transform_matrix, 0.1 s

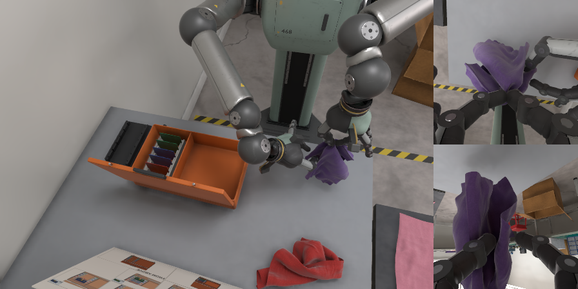R 557 89 161, -49 59 -64, -77 -64 -1, 20, tips 0 -20 145, 23 96 135, 0 18 147, -23 103 129. L 563 140 249, -5 -1 -100, 11 -99 0, 0, tips 0 10 143, 23 -79 145, 0 -5 143, -23 -81 144. Base. Camera 1040 26 896, -51 -23 -83, -29 95 -9
right matrix: 0.415 -0.769 -0.487 0.557 -0.490 -0.640 0.592 0.089 -0.767 -0.007 -0.642 0.161; gripper: 0.020; thumb: 0.000 -0.020 0.145; index: 0.023 0.096 0.135; middle: 0.000 0.018 0.147; ring: -0.023 0.103 0.129
left matrix: 0.993 0.106 -0.054 0.563 0.106 -0.994 -0.007 0.140 -0.054 0.002 -0.999 0.249; gripper: 0.000; thumb: 0.000 0.010 0.143; index: 0.023 -0.079 0.145; middle: 0.000 -0.005 0.143; ring: -0.023 -0.081 0.144
base: 0.000 0.000 0.000

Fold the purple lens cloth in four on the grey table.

right matrix: 0.415 -0.768 -0.487 0.553 -0.490 -0.640 0.592 0.094 -0.766 -0.007 -0.643 0.156; thumb: 0.000 -0.021 0.145; index: 0.023 0.099 0.132; ring: -0.023 0.102 0.129
left thumb: 0.000 -0.007 0.135; middle: 0.000 0.016 0.131; ring: -0.023 -0.080 0.145
